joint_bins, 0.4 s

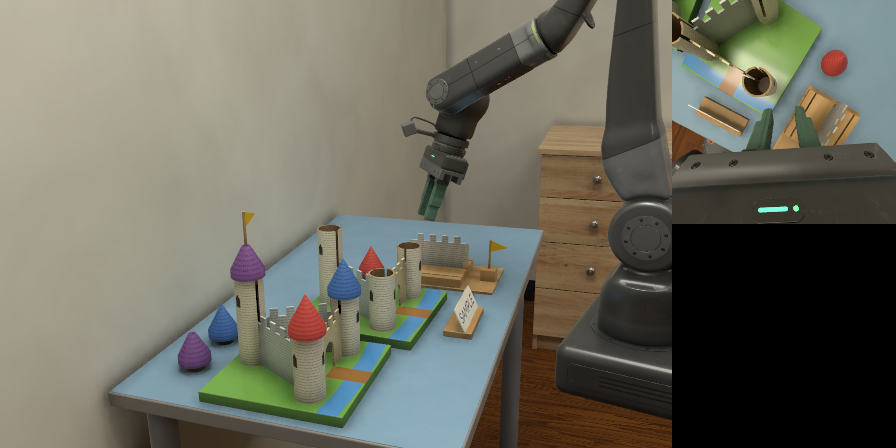R joints -2 16 103 17 48 126, 465 1 170, 23 23 -95, 71 -70 0, 26. Torso joints 374. Base. Camera -134 1216 566, 53 -79 -30, -84 -55 -3

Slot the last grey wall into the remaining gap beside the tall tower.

157 130 145 148 81 151 61 128 128 128 128
